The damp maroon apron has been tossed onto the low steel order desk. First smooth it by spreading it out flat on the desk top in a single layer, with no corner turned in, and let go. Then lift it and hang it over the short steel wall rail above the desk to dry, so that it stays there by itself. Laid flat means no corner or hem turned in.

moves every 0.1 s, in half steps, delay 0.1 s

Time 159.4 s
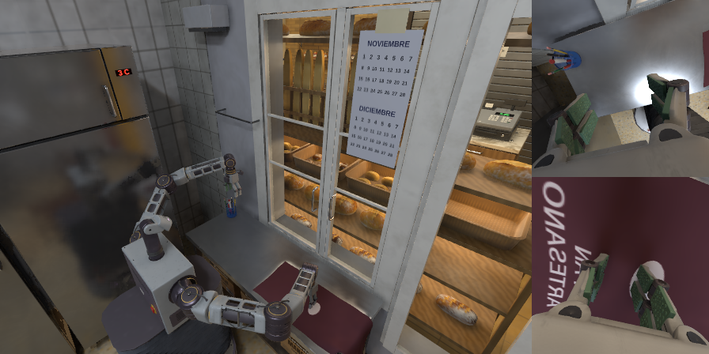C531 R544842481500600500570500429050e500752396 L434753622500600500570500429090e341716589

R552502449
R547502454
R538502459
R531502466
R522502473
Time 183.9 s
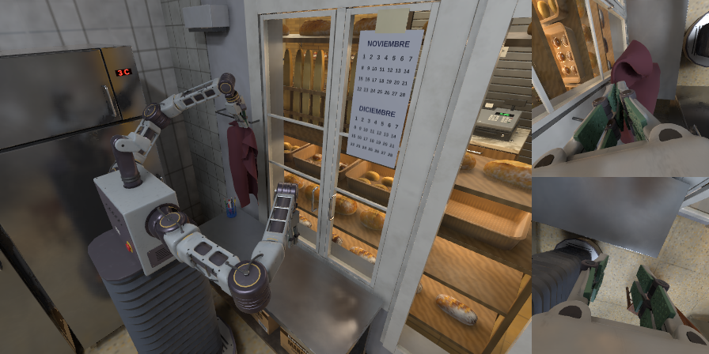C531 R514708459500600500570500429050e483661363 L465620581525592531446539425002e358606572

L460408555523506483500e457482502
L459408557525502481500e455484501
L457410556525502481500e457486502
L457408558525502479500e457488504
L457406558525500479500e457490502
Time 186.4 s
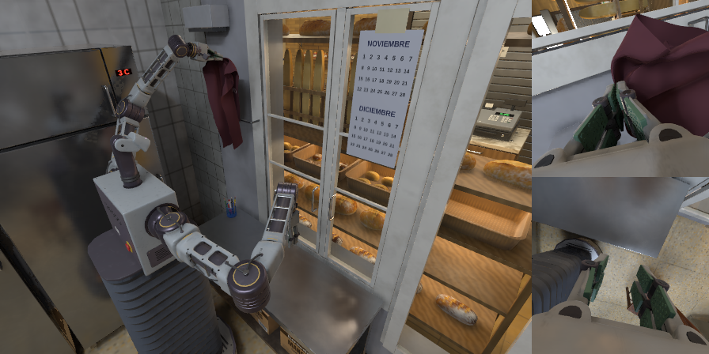C531 R514708459500600500570500429050e483661363 L434547628562529572481596477002e326600575

hold
L494498499
hold
hold
hold
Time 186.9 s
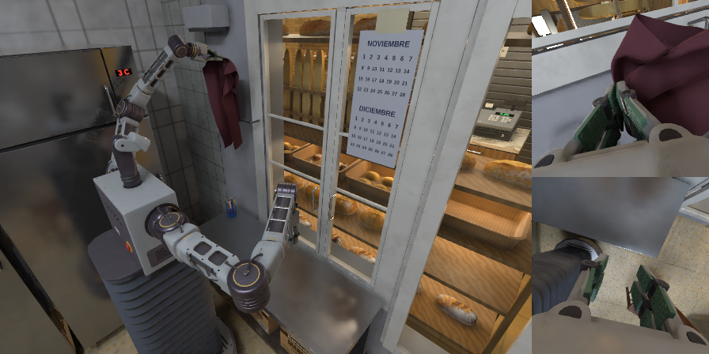C531 R514708459500600500570500429050e483661363 L434547628562529572481596477002e325600575

hold
hold
hold
hold
hold
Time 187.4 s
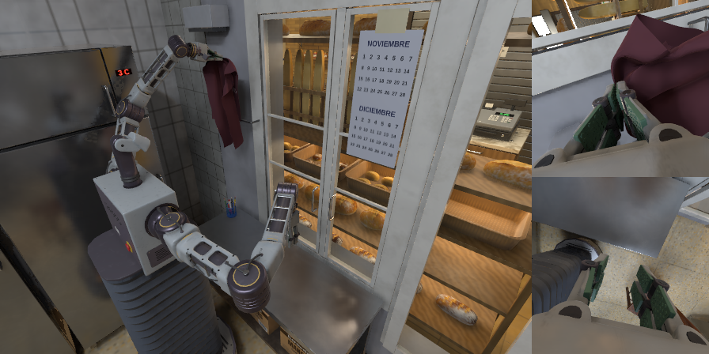C531 R514708459500600500570500429050e483661363 L434547628562529572481596477002e325600575

hold
hold
hold
hold
hold
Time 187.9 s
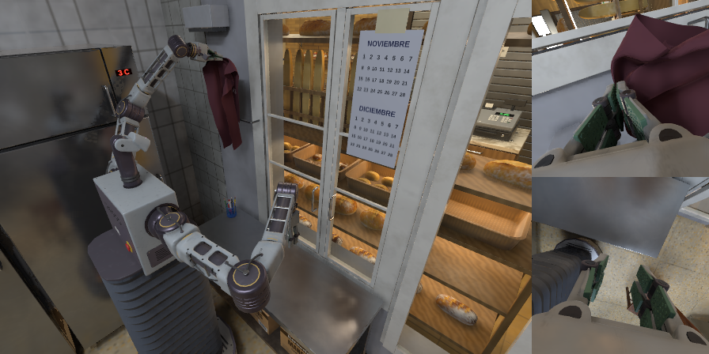C531 R514708459500600500570500429050e483661363 L434547628562529572481596477002e325600575

hold
hold
hold
hold
hold
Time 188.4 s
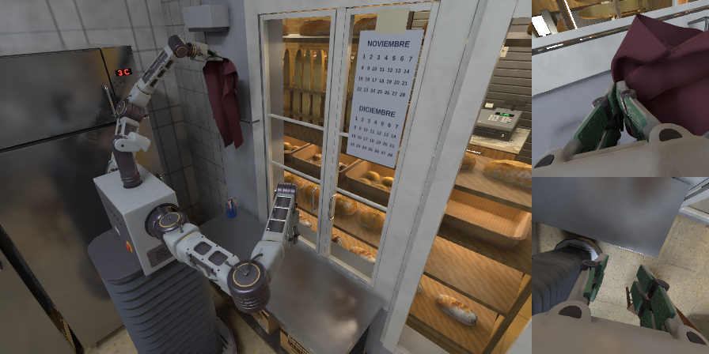C531 R514708459500600500570500429050e483661363 L434547628562529572481596477002e325600575

hold
hold
hold
hold
hold
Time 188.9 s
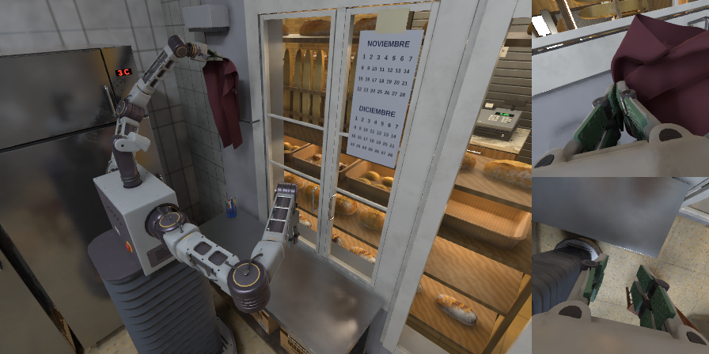C531 R514708459500600500570500429050e483661363 L434547628562529572481596477002e325600575

hold
hold
hold
hold
hold
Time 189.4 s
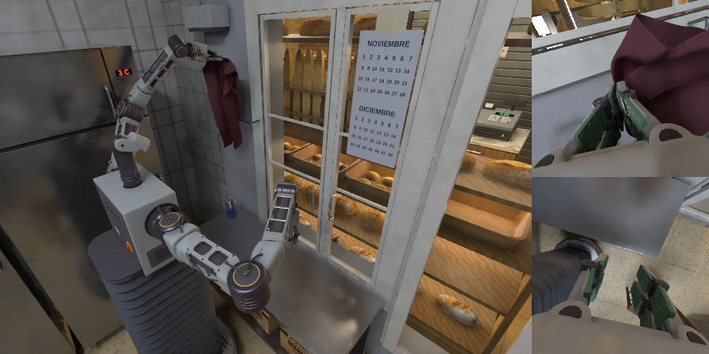C531 R514708459500600500570500429050e483661363 L434547628562529572481596477002e325600575

hold
hold
hold
hold
hold
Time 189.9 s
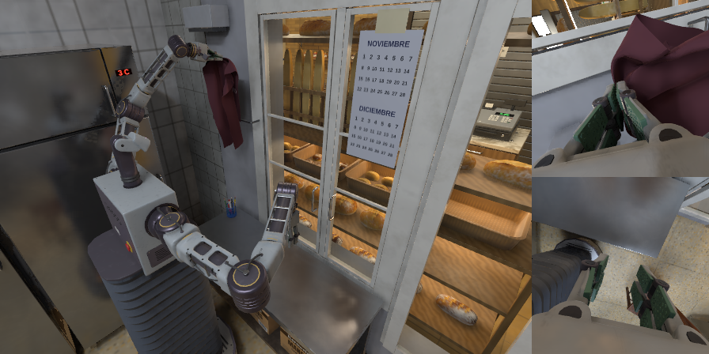C531 R514708459500600500570500429050e483661363 L434547628562529572481596477002e325600575

hold
hold
hold
hold
hold
L491494505502502498500
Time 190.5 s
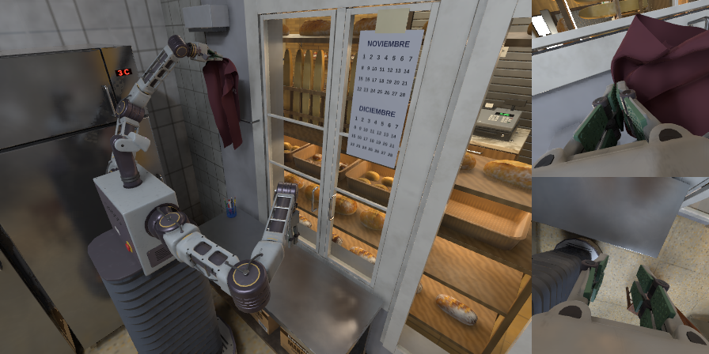C531 R514708459500600500570500429050e483661363 L434547628562529572481596477002e325600575

L486490514
L477482531503504496500
L469474544505506495500
L461468559507508495500
L460466565507510493500
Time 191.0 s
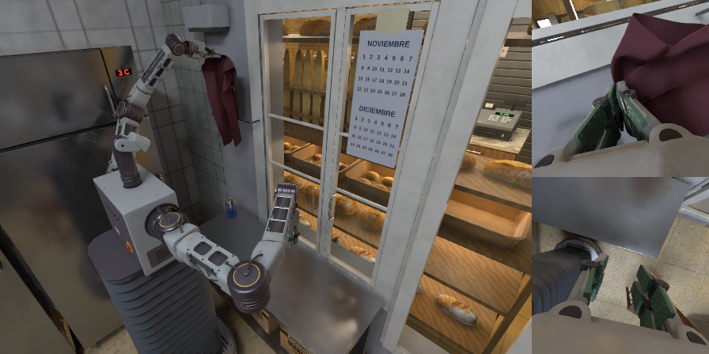C531 R514708459500600500570500429050e483661363 L430544635566526571483597481002e324601576

L469468570509510491500e507510509
L484472568512510490500e513510508
L504480567514508486500
L520488568517506482500
L533494565517506480500
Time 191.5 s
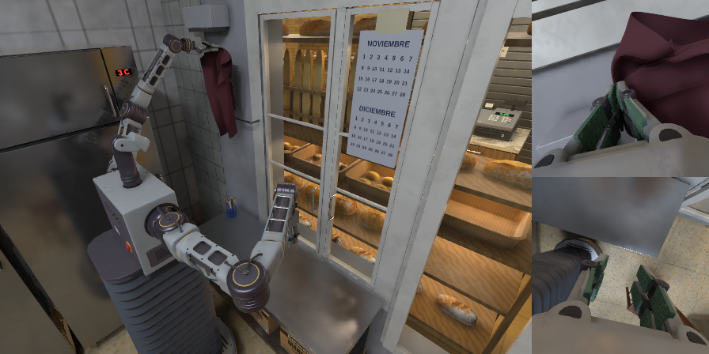C531 R514708459500600500570500429050e483661363 L426537653573514567490599491003e327604579

L539496564517504480500
L542498559517502482500
L541498551517502482500
L537498540514500484500
L532498531512500488500
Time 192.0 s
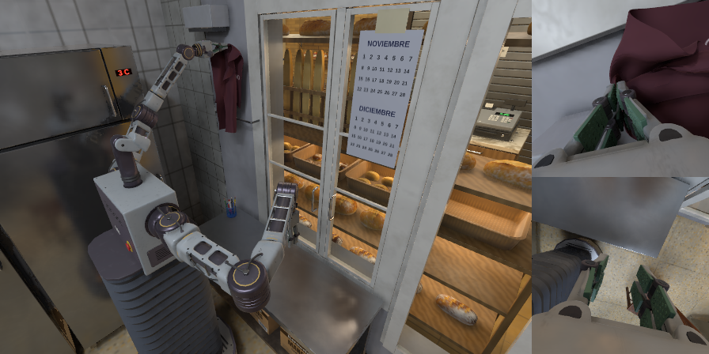C531 R514708460500600500570500429050e483661363 L437537669576493564505600504003e338609582

L522496517507500491500
L511498510505500493500
L500496502
hold
hold
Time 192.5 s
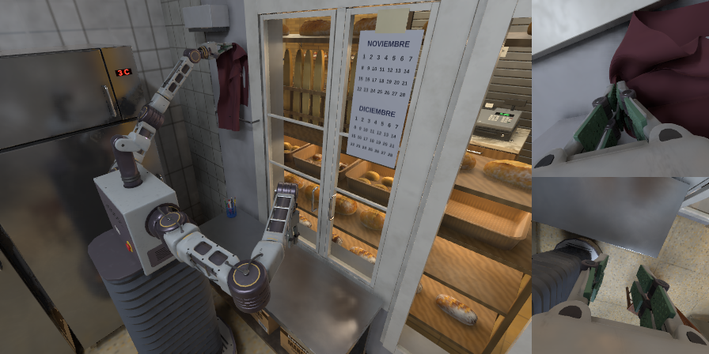C531 R514708459500600500570500429050e482661363 L442537674576486564511599509003e346611581

hold
hold
hold
L497498495
L497498493
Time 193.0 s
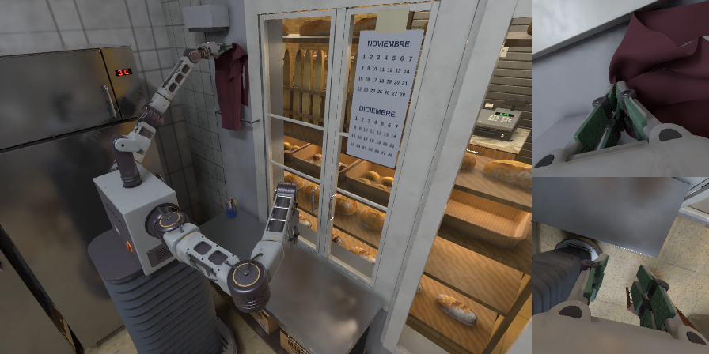C531 R514708459500600500570500429050e482661363 L442537674576486564511599509003e346611581

hold
hold
hold
hold
hold
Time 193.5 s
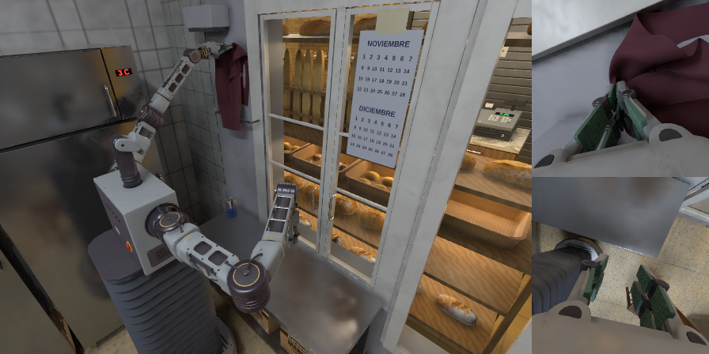C531 R514708459500600500570500429050e482661363 L442537673576486564511599509003e346611581

hold
L494506497500500502500
L494516497497500504500
L492532497495500505500e478506511
L492548497493500509500
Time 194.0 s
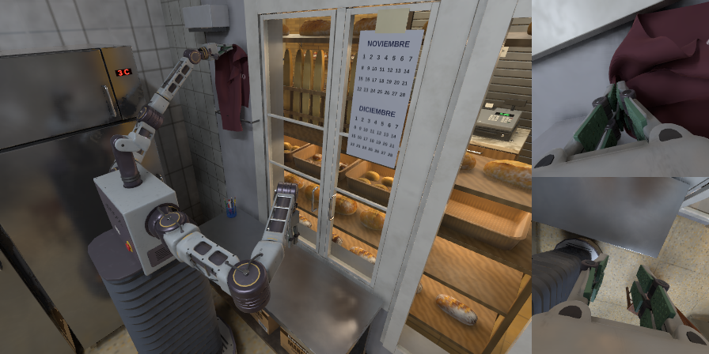C531 R514708459500600500570500429050e483661363 L443539673576488564509599508002e345612582

L490562497490500513500
L492570497486500514500
L492576497486500516500
L494578497485500518500
L494578497485500520500
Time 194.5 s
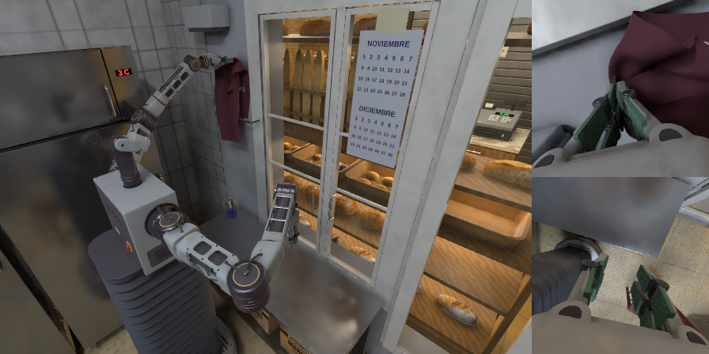C531 R514708459500600500570500429050e482661363 L441560673576506565495600496002e333617588

L494576497483498522500e495506503
L494576497478498523500e506500499
L495574495478498523500e514500500
L497578495478498525500e520502499
L496578497478498525500
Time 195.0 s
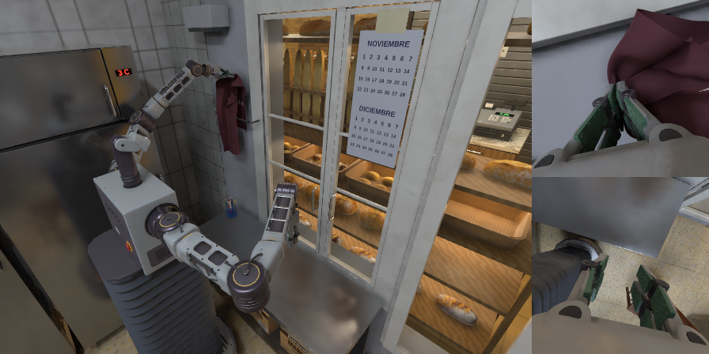C531 R514708459500600500570500429050e483661363 L441578673572529563478596481002e331618588

L494576497476498525500
L494576497478498525500
L495574495481498521500
L495572495483496518500
L492568497486496516500e514508502
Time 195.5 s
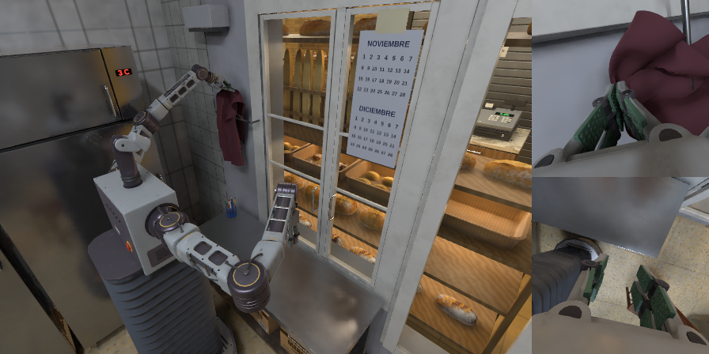C531 R514708459500600500570500429050e483661363 L441599672562555557460584463002e335620589

L492566497488498514500e512508504
L492566497488498512500e511512506
L495568495488498512500e513516506
L494562497488498512500e516514504
L495556495488498512500
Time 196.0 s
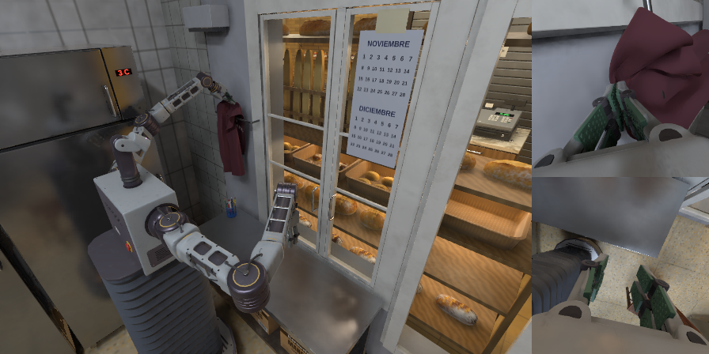C531 R514708459500600500570500429050e482661363 L440617672553567551452574453002e335623590

L493550495490498511500
L493544495493500509500
L493532495493500507500
L495524495
L497516495495500503500
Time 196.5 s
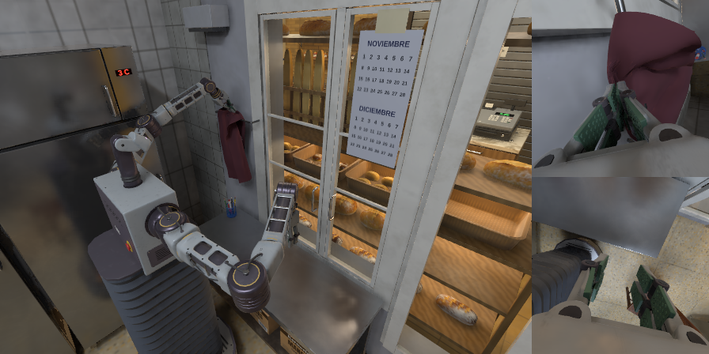C531 R514708459500600500570500429050e482661363 L439630671547575546446566447002e336626592

L496508497
L496502497
hold
hold
hold
